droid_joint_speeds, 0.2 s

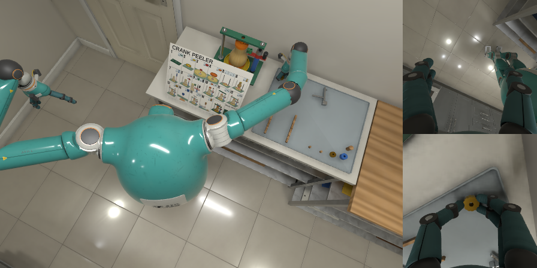R joints 62 88 -73 53 -71 74 -146, 412 -672 26, 0 1 -100, 56 -83 -1, 20, tips 0 -18 144, 12 20 146, -12 19 146. L joints 104 127 -70 127 -60 103 -63, 232 430 277, 0 0 -100, 0 -100 0, 126, tips 0 75 145, 12 -74 147, -12 -74 147. Torso joints 477. Base. Camera -232 -150 1131, 30 -3 -95, -9 -100 0

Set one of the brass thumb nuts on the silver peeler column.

[0.24, 0.18, 0.07, 0.20, -0.11, 0.29, 0.05, 0.95, 0.000, 0.000, 0.000, 0.000, 0.000, 0.000, 0.000, 0.000, 0.000, 0.00, 0.00, 0.00, 0.00, 0.00, 0.00, 0.00, 0.00, 0.000, 0.000, 0.000, 0.000, 0.000, 0.000, 0.000, 0.000, 0.000, 0.000, 0.000, 0.000, 0.00]
